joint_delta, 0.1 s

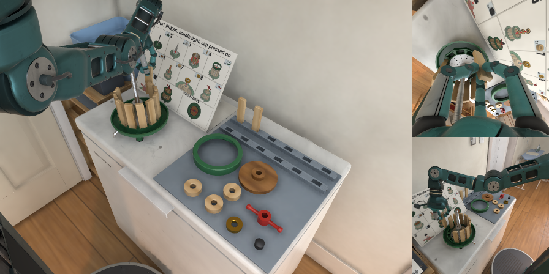R joints -43 59 42 34 -96 97, 478 433 178, 10 -6 -99, 64 -76 11, 10, tips 0 -12 151, 12 7 151, -12 7 151. Torso joints 759. Base. Camera 88 -459 789, 42 57 -71, 81 -59 1

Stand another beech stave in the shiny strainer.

R488479532505481511490t500504498i492493495m508493495 B500500500
